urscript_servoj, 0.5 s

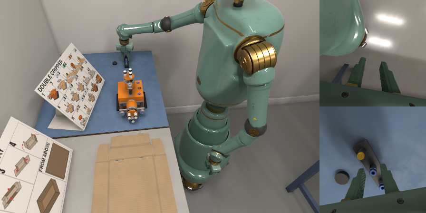R joints 51 40 -37 50 84 -101 -46, 532 -472 844, 1 0 -100, -96 28 -1, 31. L joints -12 19 -35 51 18 -30 36, 74 282 483, 0 0 -100, 2 100 0, 30. Torso joints 377. Base. Camera 512 805 1638, -13 -69 -71, -99 16 3
servoj([0.8950, 0.7061, -0.6502, 0.8770, 1.4675, -1.7552, -0.8050]) # right
rq_move(183) # right
servoj([-0.2165, 0.3274, -0.6076, 0.8830, 0.3155, -0.5247, 0.6301]) # left
rq_move(187) # left
set_torso([0.377])
set_base([0.000, 0.000, 0.0000])

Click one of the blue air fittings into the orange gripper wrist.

servoj([0.8948, 0.6987, -0.6516, 0.8599, 1.4581, -1.7400, -0.8191]) # right
set_base([0.000, 0.000, -0.0003])
